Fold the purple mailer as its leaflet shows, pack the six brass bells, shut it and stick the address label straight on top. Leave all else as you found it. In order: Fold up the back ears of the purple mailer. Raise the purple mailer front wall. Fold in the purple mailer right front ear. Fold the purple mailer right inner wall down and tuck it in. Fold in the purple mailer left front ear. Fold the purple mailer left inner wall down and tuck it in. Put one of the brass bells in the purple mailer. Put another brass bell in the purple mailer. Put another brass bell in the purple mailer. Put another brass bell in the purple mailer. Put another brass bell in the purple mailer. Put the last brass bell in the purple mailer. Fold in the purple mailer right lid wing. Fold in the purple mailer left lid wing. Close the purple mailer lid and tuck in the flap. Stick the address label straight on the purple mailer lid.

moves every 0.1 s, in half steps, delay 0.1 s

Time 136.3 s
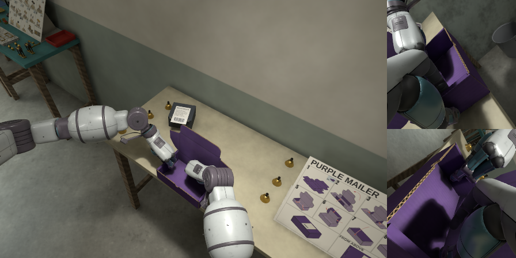C548 R518745402527589537421498561019t522530654i522586654m508554593e534700257 L481744417518598508423509563000t521453652i525428653m509444578e346688405

R543506548 L542508546
R538504540 L536508540
R523504525 L523506527
R511504511 L511506511
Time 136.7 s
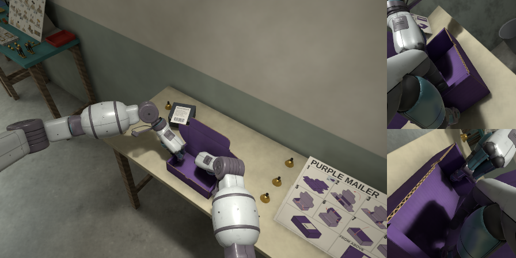C548 R528745412526589537420498560019t522530654i522586654m508554593e534697268 L490744427518598508422509562000t521453652i525428653m509444578e358688406

hold
hold
hold
hold
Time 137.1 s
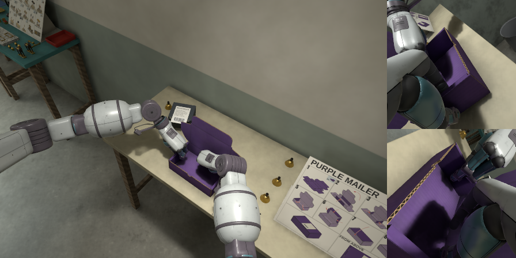C548 R528745413526589537420498561019t522530654i522586654m508554593e533697269 L491744428518598508422509562000t521453652i525428653m509444578e359688406

R496484492 Lt501494498i501505498
R489462485498500502500 L498504500t500499500i500501500
R489434475488508509500 L498500500t500501500i500499500e498492504
R492422466481514513500 L500492500
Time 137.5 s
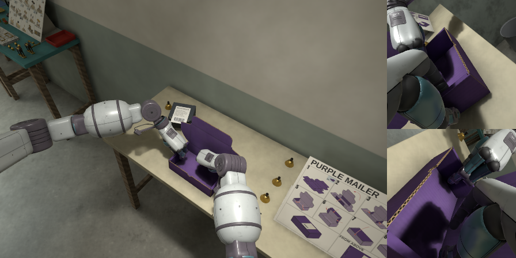C548 R527741412526589537421498561019t522530654i522586654m508554593e535696267 L491744428518598508422509562000t521453652i525427653m509444578e359688406

R508418460481518513500 L500472500t500501500i500499500
R525434451483518513500 L498450498m500500499
R557458445490516507500 L500422500t500503500i499496500
R579480442498514500500e529476442 L498406502t500512500i498490500m500501505
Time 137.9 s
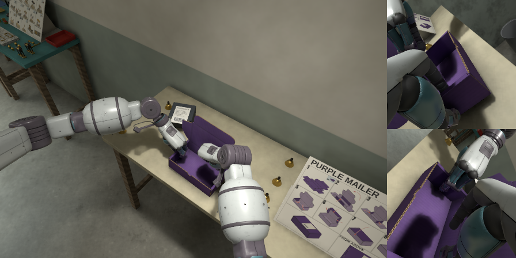C548 R528725403522595523428499570019t522530654i522586654m508554593e540690264 L491738428518598508422509562000t521455652i524426654m509444579e358685408

R589498439502512496500 L489412515502496500500t500513501i498488501m500502509
R589498443504512496500 L476430533504494500500i499492501m499501510
R589500447504512494500 L457466558506490500500m499500507
R589502449504512494500 L446496577508488500500t501502500i500501500m500500503
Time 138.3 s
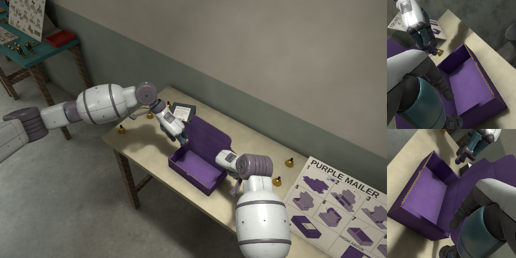C548 R546722391525594522435500576019t522530654i522586654m508554593e545686251 L489720431518598511421508560017t521467653i522414654m509446586e355678411

R592508453504512494500 L439516587510486499500i500501500m500500503e450484503
R596512459504512494500 L441516587510486497500t500501500m500500503e452484501
R596520465504510494500 L443514589510486497500e458486498
R595526471504510494500 L445514589512486497500m500500502e464490498
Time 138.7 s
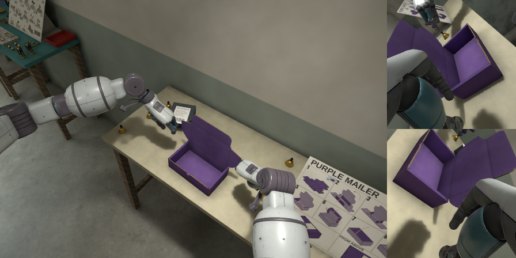C548 R565723381531593522442500581019t522530654i522586654m508554593e548683240 L476720449517597519415505553019t522469653i523414655m509446591e345675412

R573546478504508496500 L445516591512486499500e468490498
R551556485504506496500 L447516591512486499500
R526540493502504496500 L447512593512484497500
L445514591512484497500
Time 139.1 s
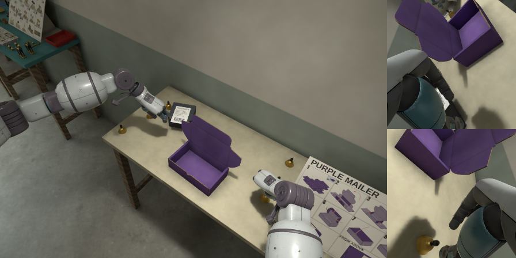C548 R581731376535591523447499585019t522530654i522586654m508554593e547684236 L465723468516595528410502544019t521469653i523414655m509446593e339673412

L447512589512486497500
L448516585512486499500
L460536570510488499500
L473552550506492500500e502510496
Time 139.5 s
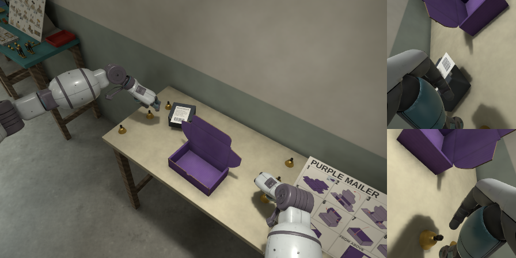C548 R582733375536591522447500585019t522530654i522586654m508554593e547685236 L454725487515592537406501535019t521469653i523414655m509446593e335672411

L485540525504496500500
L496514508
hold
hold
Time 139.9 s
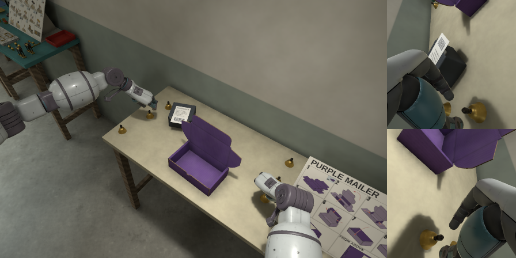C548 R582733376536591522447500585019t522530654i522586654m508554593e547685236 L450733495514591540405500531019t521469653i523414655m509446593e336674411

hold
hold
R500500502 L498500498
R500498502
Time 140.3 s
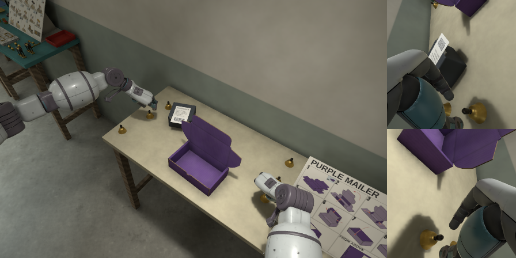C548 R582733376536591522447500585019t522530654i522586654m508554593e547685236 L450733494513591540405500531019t521469653i523414655m509446593e336674410

L498498498
hold
hold
hold
R502520506t500505499i500498500 L504520504t500498500i500502500
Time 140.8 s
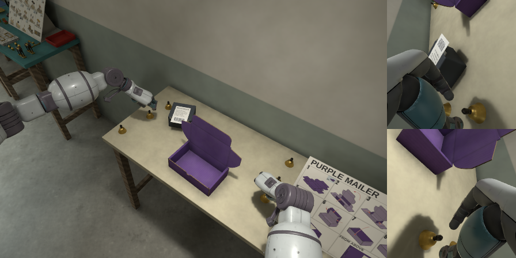C548 R582733376536591522447500585019t522530654i522586654m508554593e547685236 L450732494513591540405500531019t521469653i523414655m509446593e335674410

R503538512t500506500i501497501 L507538510t500496500i500504500
R503546512t500506500i501496501 L507546510
R503536512i500495500 L506538508t500497500i500504500
R500532504t499505500i500493500 L502530504t500497500i500504500
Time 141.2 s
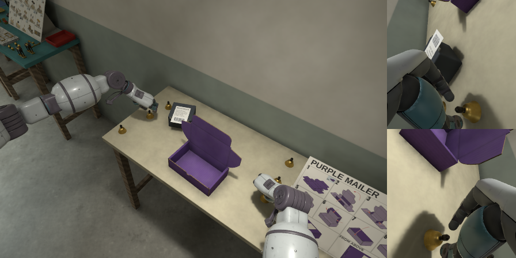C548 R582739377536591522447500585013t522535653i523583655m508554593e546687239 L451738495513591540405500531014t521466653i523417655m509446593e338676410

R498528500t499505500i500493500 L500528500t500497500i500504500
R500516498t500505500i501494500 Lt500497500i501504500
Rt501500500i501493500 L500506498t500497500i501504500
Rt501504498i501494498m500500499 Lt500502500i501504500
